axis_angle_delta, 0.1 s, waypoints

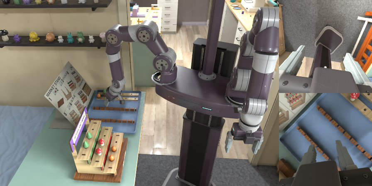R 102 -545 142, -8 -47 -88, -98 17 -1, 49. L 268 252 313, 0 0 -100, 43 -90 0, 94. Base. Camera 999 246 1054, -69 -43 -59, -51 86 -4

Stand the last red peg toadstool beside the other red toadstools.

right position: -10.4 -9.8 -2.8; rotation: 0.00 0.02 -1.00 20.5; gripper: 5.2
left position: 0.0 0.0 0.0; rotation: -0.55 0.25 -0.79 0.3
base: 0.0 0.0 0.0
